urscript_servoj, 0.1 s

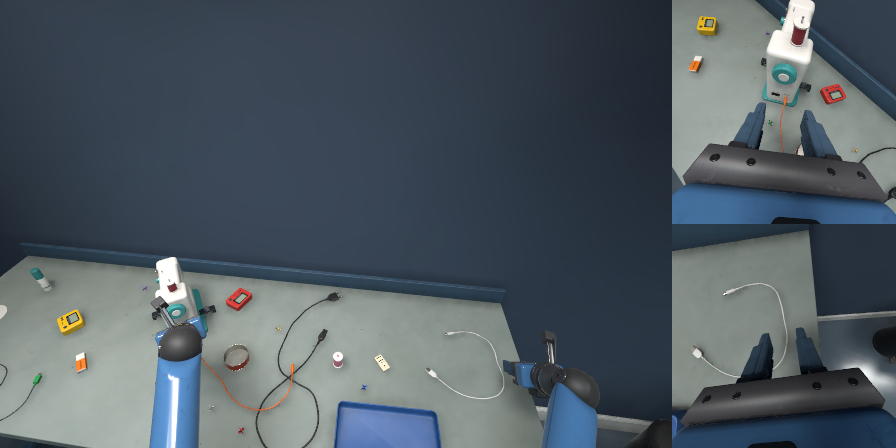R joints 33 13 80 24 -61 141, 591 -454 87, 64 0 -77, 0 -100 0, 34. L joints 13 8 101 -18 -62 -158, 611 405 192, 63 43 -64, 56 -83 0, 50. Torso joints 776. Base. Camera 118 2 896, 80 2 -60, 3 -100 0
servoj([0.5755, 0.2322, 1.4036, 0.4115, -1.0621, 2.4681]) # right
rq_move(163) # right
servoj([0.2345, 0.1418, 1.7649, -0.3125, -1.0871, -2.7567]) # left
rq_move(119) # left
set_torso([0.776])
set_base([0.000, 0.000, 0.0000])

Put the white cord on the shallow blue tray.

servoj([0.5707, 0.2357, 1.3809, 0.4079, -1.0395, 2.4736]) # right
set_base([0.000, 0.000, -0.0001])
